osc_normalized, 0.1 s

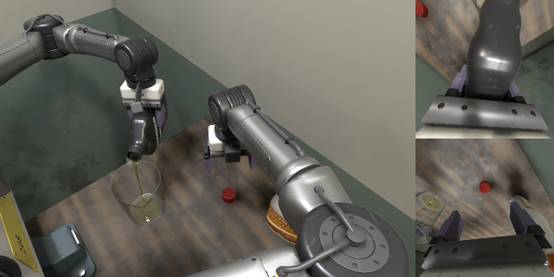R 500 -81 165, 0 0 -100, 81 -59 0, 92. L 416 147 193, -12 -13 -98, -71 71 0, 57. Camera 219 -380 708, 39 54 -75, 78 -63 -4

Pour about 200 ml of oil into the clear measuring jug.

[0.000, 0.000, 0.000, 0.000, 0.000, 0.000, -0.96, 0.000, 0.000, 0.000, 0.000, 0.000, 0.000, -0.02]
